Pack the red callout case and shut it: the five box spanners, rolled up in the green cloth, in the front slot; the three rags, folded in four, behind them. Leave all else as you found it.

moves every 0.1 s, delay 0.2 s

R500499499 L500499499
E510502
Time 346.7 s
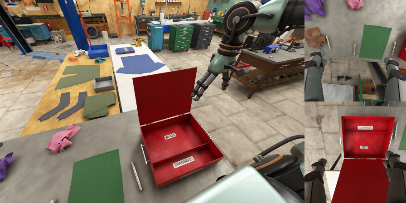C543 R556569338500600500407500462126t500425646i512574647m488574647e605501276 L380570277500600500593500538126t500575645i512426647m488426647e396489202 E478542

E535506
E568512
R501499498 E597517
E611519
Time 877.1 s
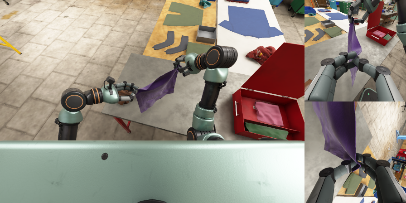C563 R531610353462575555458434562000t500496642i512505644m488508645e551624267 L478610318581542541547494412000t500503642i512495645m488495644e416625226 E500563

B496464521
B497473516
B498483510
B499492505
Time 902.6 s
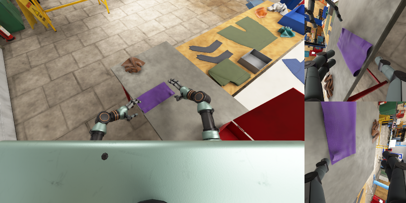C563 R535670359450558564464419545126t500427646i512573647m488572647e563629242 L472676327568553550479580444108t500563646i512438647m488439647e431627221 E500563

R494498501498499499500 L502494513501500503500t500502500
R494498501 L502494513501500503500
R494497501499499499500 L502495512501500504500
R494497501498499499500 L502495513501500504500
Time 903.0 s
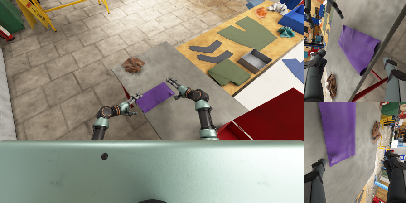C563 R533669360450560562462420547126t500425645i512574647m488573647e561629244 L473675333566556550475579444126t500575646i512426647m488426647e434629225 E500563

R494497501 L502495513500500504500
R494498501499500499500 L502495513500500504500
R493497501499499498500 L502495513501500503500
R494497501499499498500 L502495513501500503500
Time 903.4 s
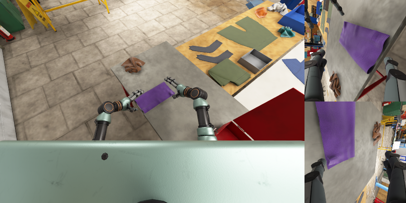C564 R530668360450562561461422548126t500425645i512574647m488573647e558629246 L474673339562560550470578445126t500575646i512425647m488426647e437629231 E500563

R494497501499500499500 L502495512500500504500
R493497501498500499500 L502494513500500504500
R494497501498499499500 L502495513501500504500
R494497501499499499500 L502495513501500504500
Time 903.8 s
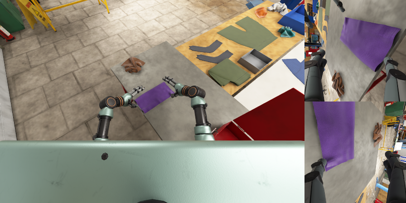C564 R527668361451564559459423549126t500425645i512574647m488573647e555629247 L475671345559563551466576445126t500575646i512425647m488426647e440630236 E500563

R494498501499499499500 L502495512501500503500
R494497501499499499500 L501495512501500503500
R494497501499500499500 L502494513501501504500
R494497501499500499500 L502494513500501504500
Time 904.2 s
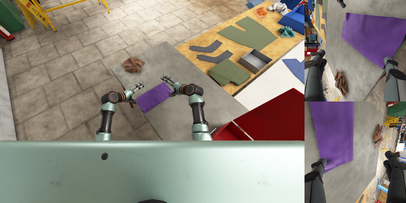C564 R525667362451566557457425550126t500425645i512574647m488573647e552629249 L475670351556565551462575446126t500575646i512425647m488426647e443629241 E500563

R494497501499499499500 L502495513500500503500
R494497501498499499500 L502495513501500503500
R493497501498499499500 L502495512501500504500
R494497501 L502494512501500504500
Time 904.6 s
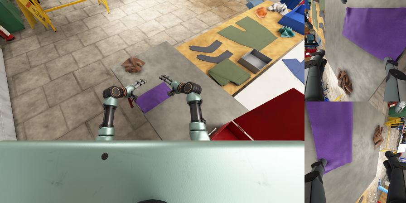C564 R522666363452568555455427551126t500425645i512574647m488573647e550628251 L476668357553568551458573447126t500575646i512425647m488426647e445629248 E500563

R495497501499500499500 L502495511500500503500
R495498500 L502495510500500503500
R496498500499500499500 L501497507
R497498500 L501497504501500501500
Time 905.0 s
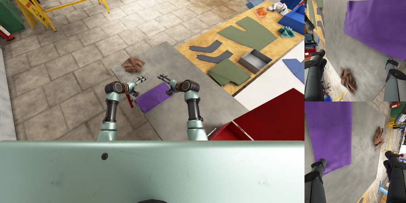C564 R520665364453570553454429553126t500425645i512574647m488573647e547627253 L477666362549570552454571448126t500575646i512425647m488426647e447628253 E500563

L500498501
hold
L500499499
hold
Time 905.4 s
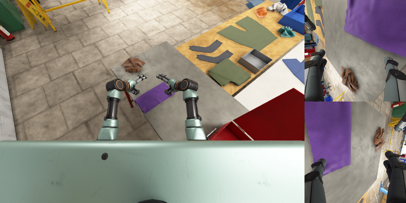C564 R518665364453571553454429553126t500425645i512574647m488573647e546627253 L477665364548570552452571448126t500575646i512425647m488426647e448627254 E500563

hold
B499504497
B497510491
B495517484
L497499498500500500500 B494524478
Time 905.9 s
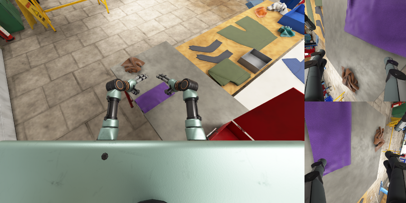C564 R518665364453571553454429553126t500425645i512574647m488573647e545627253 L477665364548571552452571448126t500575646i512425647m488426647e447627253 E500563

B492531473
B491538466
B489543460
B488549456
